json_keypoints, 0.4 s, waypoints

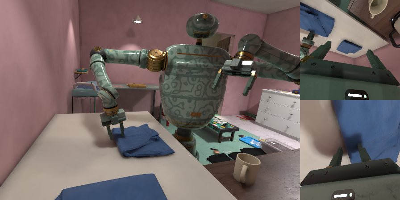R 250 -424 879, -7 19 -98, -31 93 20, 47. L 382 21 1152, 27 -42 -86, 85 53 1, 110. Base. Camera 956 -344 1227, -97 10 -22, 8 99 7
{"right": {"points": [257.9, -446.9, 996.7, 260.0, -454.8, 872.3, 239.1, -392.6, 886.1]}, "left": {"points": [349.5, 71.8, 1255.5, 437.3, 55.7, 1152.3, 327.4, -13.8, 1151.6]}, "base": [0.0, 0.0, 0.000]}

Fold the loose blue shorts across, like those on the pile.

{"right": {"points": [255.8, -441.3, 984.6, 259.1, -453.9, 860.6, 237.6, -391.4, 871.9]}, "left": {"points": [349.6, 71.7, 1255.5, 437.3, 55.6, 1152.3, 327.4, -13.9, 1151.6]}}
